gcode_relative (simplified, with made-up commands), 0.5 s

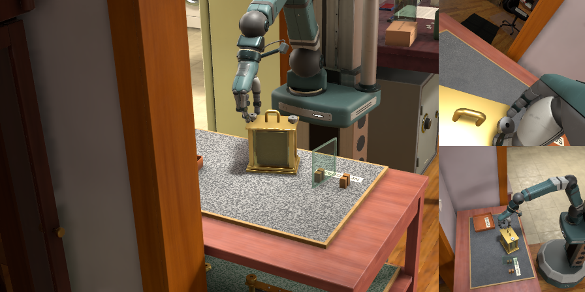R 631 189 165, -10 14 -99, 99 7 -9, 18, tips 15 24 125, 15 70 126, 6 44 71. Base. Camera 2008 1217 897, -69 -58 -43, -62 78 -5

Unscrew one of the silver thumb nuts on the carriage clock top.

G91 G1 X-2.3 Y-2.5 Z-1.5 A34.7 B2.0 C-35.3 S17.1
M100 (index) 0.7 -0.1 -0.9
M100 (middle) 0.4 -0.6 2.0
